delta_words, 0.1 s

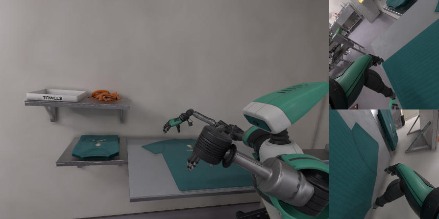R 96 435 1368, -10 88 46, -98 1 -22, 96, tips 15 -12 123, 21 106 124, 4 106 125, -13 107 122, -28 104 102. L 217 426 826, 10 99 2, 98 -10 16, 96, tips 15 12 123, 21 -106 124, 4 -106 125, -13 -107 122, -28 -104 102. Base. Camera 1354, 2 19 98, 100 -9 0

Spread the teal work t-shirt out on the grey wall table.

R down 1t500500500i500500500m500500500r500500500l500500500 L right 3 down 15 near 2 tipnear 1 ccw 2 tipleft 4 B500500500
